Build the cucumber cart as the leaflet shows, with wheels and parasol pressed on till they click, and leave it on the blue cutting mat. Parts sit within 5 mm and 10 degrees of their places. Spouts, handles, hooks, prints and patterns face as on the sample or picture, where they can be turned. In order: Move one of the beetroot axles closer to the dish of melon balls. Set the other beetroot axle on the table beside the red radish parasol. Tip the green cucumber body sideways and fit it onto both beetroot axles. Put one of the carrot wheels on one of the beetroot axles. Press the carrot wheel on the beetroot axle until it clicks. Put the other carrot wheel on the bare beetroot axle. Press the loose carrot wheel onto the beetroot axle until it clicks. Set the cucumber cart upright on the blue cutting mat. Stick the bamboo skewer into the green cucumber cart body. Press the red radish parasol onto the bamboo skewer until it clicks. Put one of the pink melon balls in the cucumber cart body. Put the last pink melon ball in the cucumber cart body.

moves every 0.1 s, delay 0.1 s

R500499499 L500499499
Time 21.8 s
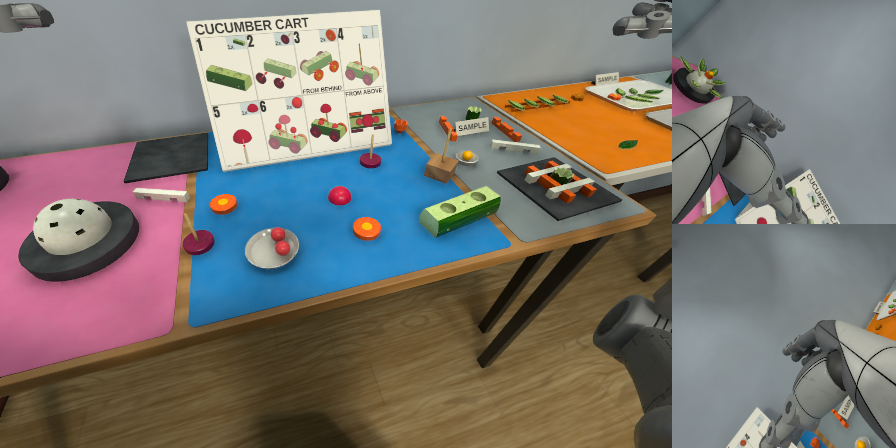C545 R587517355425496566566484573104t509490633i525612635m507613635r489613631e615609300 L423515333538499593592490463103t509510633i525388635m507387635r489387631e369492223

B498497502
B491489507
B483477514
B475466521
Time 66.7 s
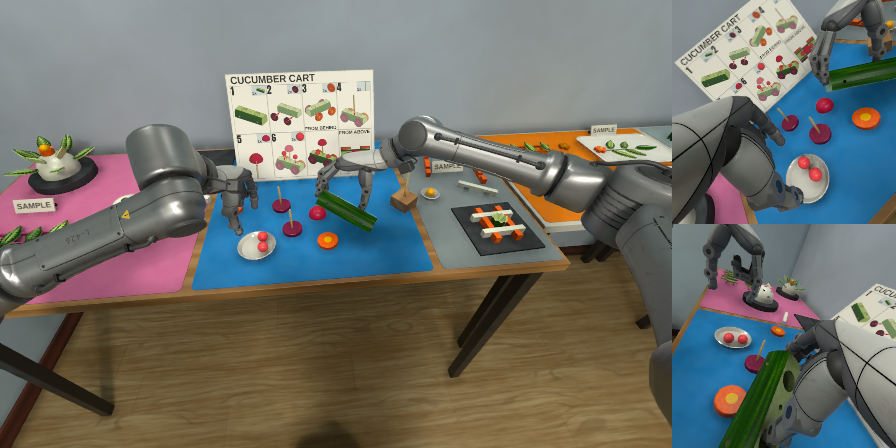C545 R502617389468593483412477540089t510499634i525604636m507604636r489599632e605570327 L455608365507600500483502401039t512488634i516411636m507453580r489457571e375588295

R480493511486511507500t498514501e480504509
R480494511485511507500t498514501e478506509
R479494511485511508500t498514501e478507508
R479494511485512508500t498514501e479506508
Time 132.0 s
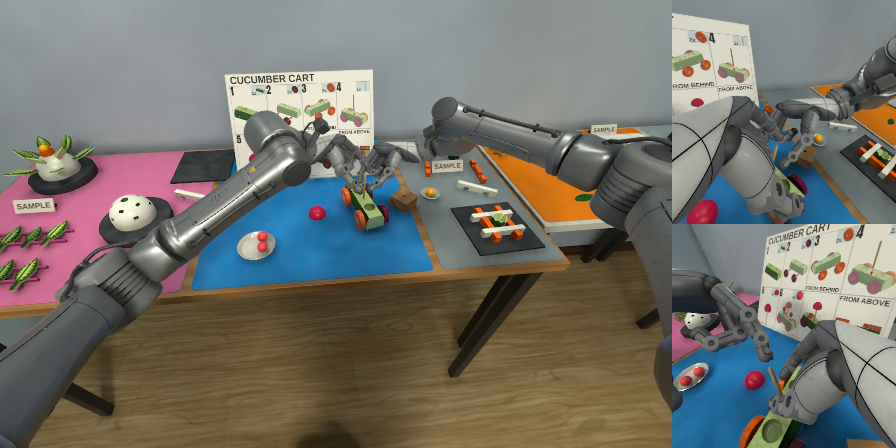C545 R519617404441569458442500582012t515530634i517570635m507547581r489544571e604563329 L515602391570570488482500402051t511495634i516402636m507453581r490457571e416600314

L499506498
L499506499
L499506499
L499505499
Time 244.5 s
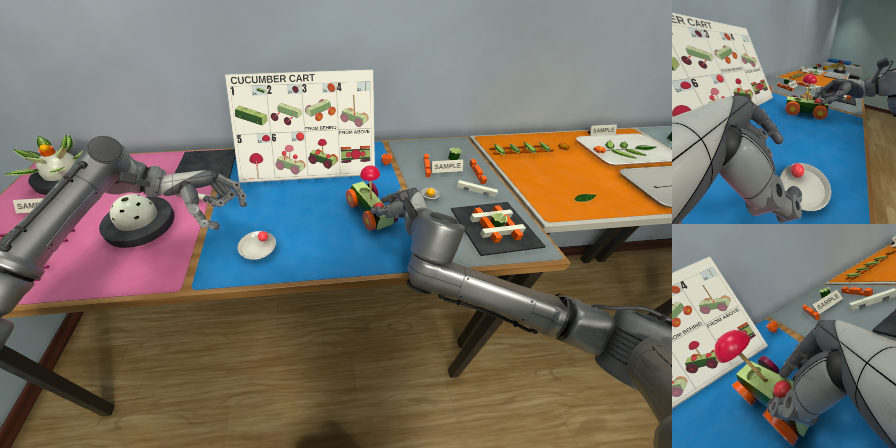C545 R529625393436554554564500577017t515527635i517574636m507547580r489544571e615613296 L441618377561571466437518424040t513488629i516410630m507453580r489457571e376596290

hold
hold
hold
Lt500502501i500497502
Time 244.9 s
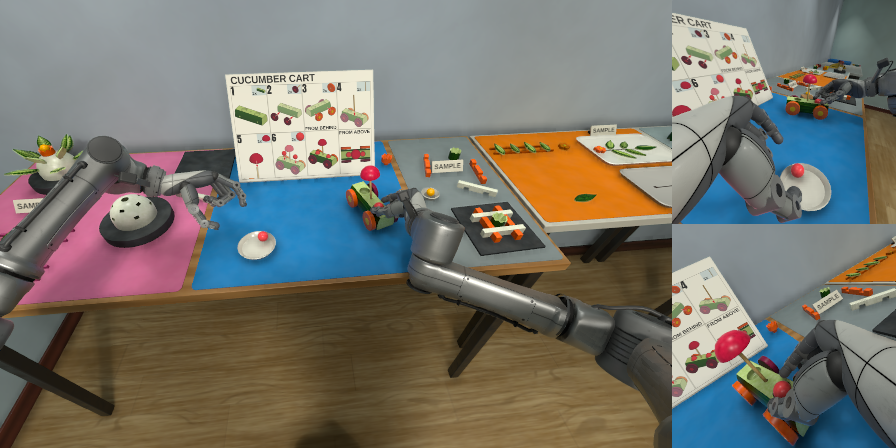C545 R529625393436554554564500577017t515527635i517574636m507547580r489544571e615613296 L441618377561571466437518424040t513488629i516410630m507453580r489457571e376596290

Lt498508504i500490505
Lt497514505i500485505
Lt497517503i501484502
Lt498514500i501489499
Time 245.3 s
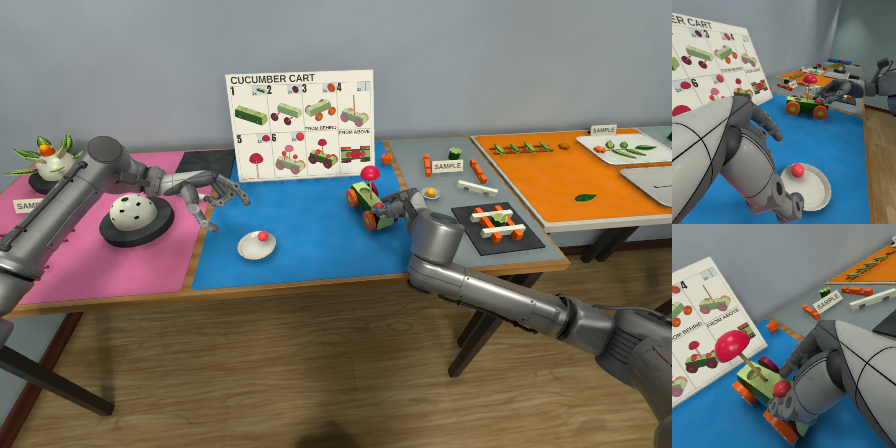C545 R529625393436554554564500577017t515527635i517574636m507547580r489544571e615613296 L441618377561571466437518424049t512493632i516402634m507453580r489457571e376596290

hold
hold
hold
R501498499 L501500499t500499501i499502501
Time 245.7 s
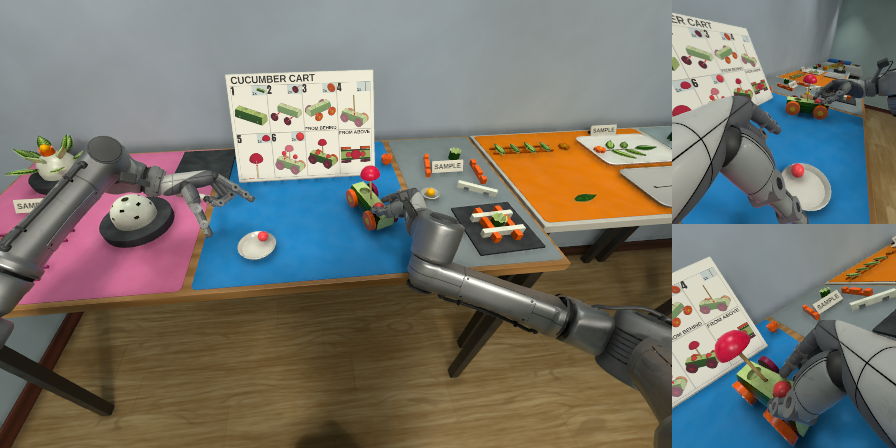C545 R529625393436554554564500577017t515527635i517574636m507547580r489544571e615613296 L441618377561571466437518424073t509510633i517388634m507453580r489457571e376596290

R501496499 L505503500t501495501i500508501
R501492499 L511508502t501492501i500511501
R505485499 L518514504t502490501i500509500
R510478499 L523518506i500505498
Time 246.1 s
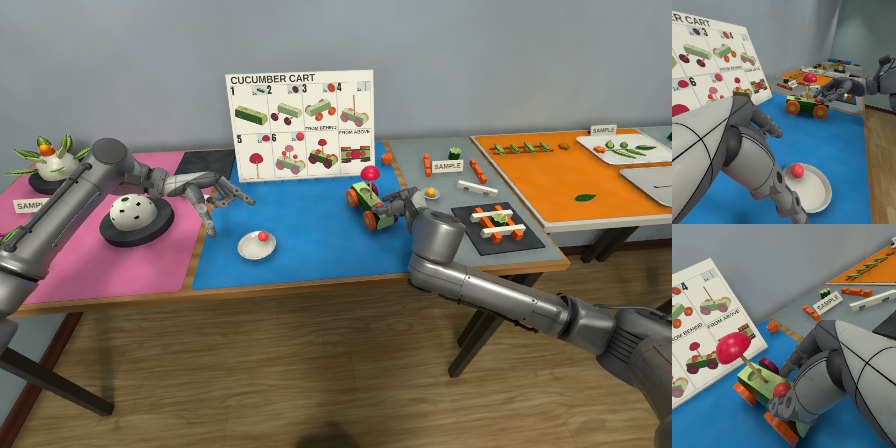C545 R529624393436554554564500577017t515527635i517574636m507547580r489544571e616612296 L442620377561571466437518424065t509506634i516397637m507453580r489457571e378597291

R517471498e517479503 L522517505i500505499
R523467497 L516511504t501497499i500508500
R525465497 L508505501t501494499i500510500
R524467497 Lt502491500i500511500
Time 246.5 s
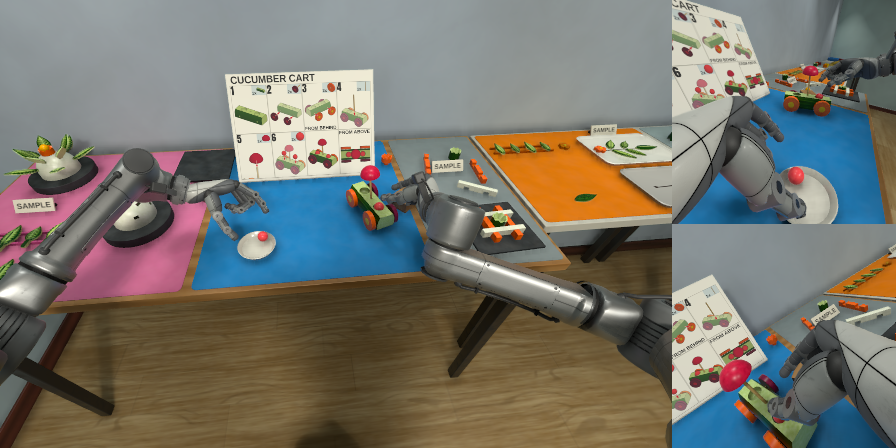C545 R535613392436554554564500577017t515527635i517574636m507547580r489544571e622605296 L450626379561571465437517424052t511498634i516405635m507453580r489457571e383601294

R519475497e517477498 Lt502491500i500511500
R513483498e511483499 Lt502490500i500511500
R507491499 Lt502491500i500510500
Lt502491500i500505500
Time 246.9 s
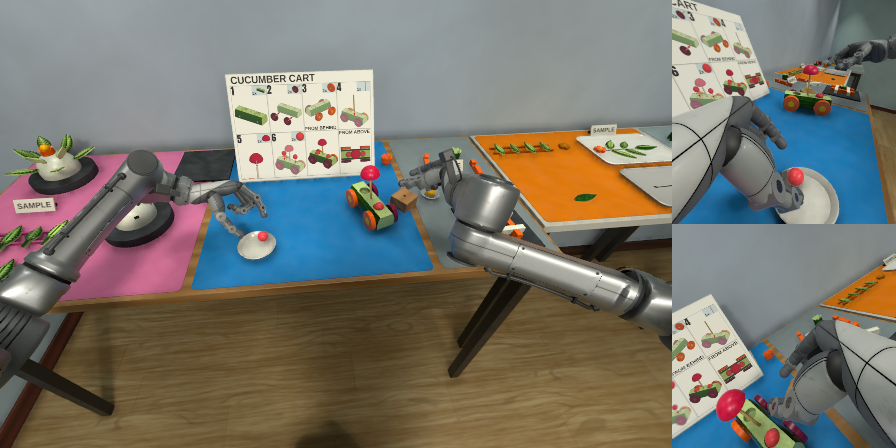C545 R543603392435554554564500577017t515527635i517574636m507547580r489544571e629596295 L451627380561571466437518424034t512487634i516419635m507453580r489457571e383601294

Lt501492500i499504500
L500499499t501492500
Lt500501500i500503500m500500499r500500499
Lt500501500
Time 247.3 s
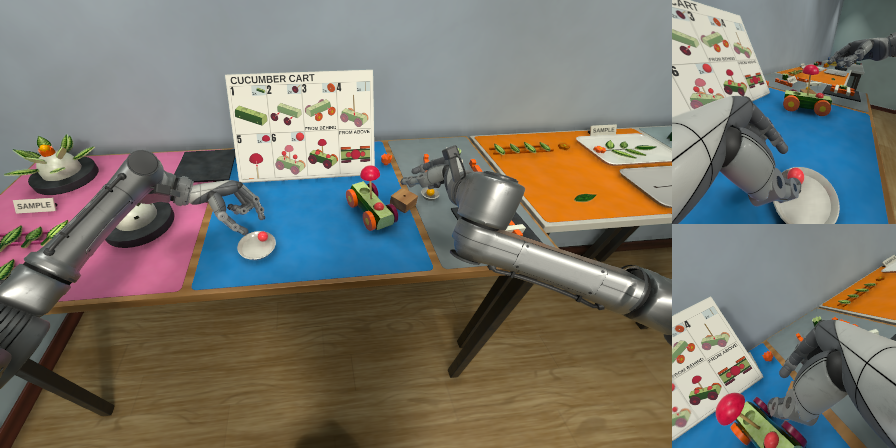C545 R544602392435554554564500577017t515527635i517574636m507547580r489544571e630595295 L451627380561571466437518424020t514476634i516425636m507453580r489457571e383601294

Lt500498500i501500500m500499500r500500501
L499499499t500497500i500501500r500500501
Lm500499500r500500499
Lt500498500i499500500m500500501r500500499
Lt500498500r500500501
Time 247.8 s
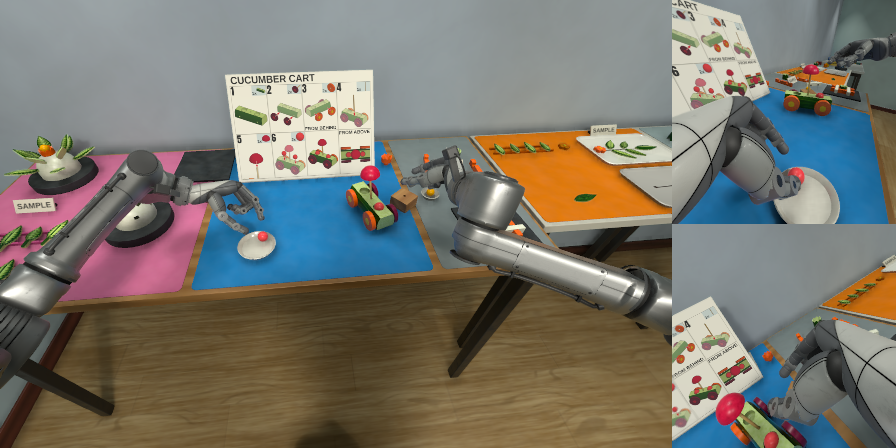C545 R544602392435554554564500577017t515527635i517574636m507547580r489544571e630595295 L451627380561571466437518424019t514475634i517427636m507453580r489457572e383601294

Li500499500r500500501
L502500498
L504502496
L507506494
L510511493
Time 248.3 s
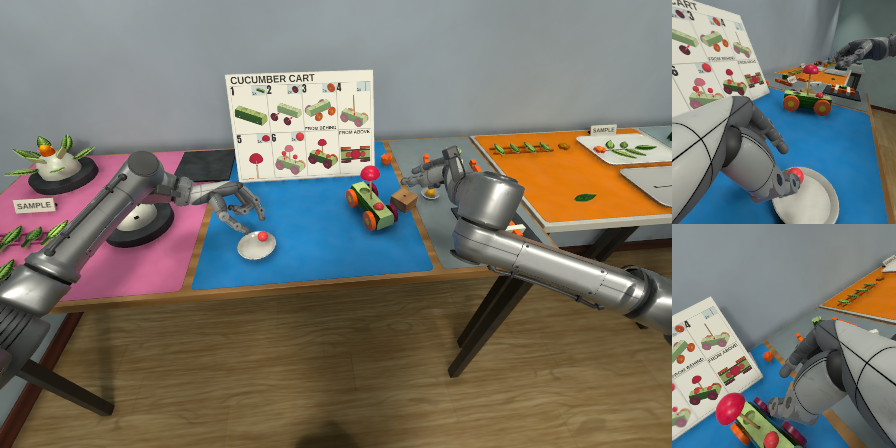C545 R544602392435554554564500577017t515527635i517574636m507547580r489544571e630595295 L452627379561571466437518424017t515473634i517426636m507453580r489457572e383602294

L510514493
L506514495
L503511497
L501508498
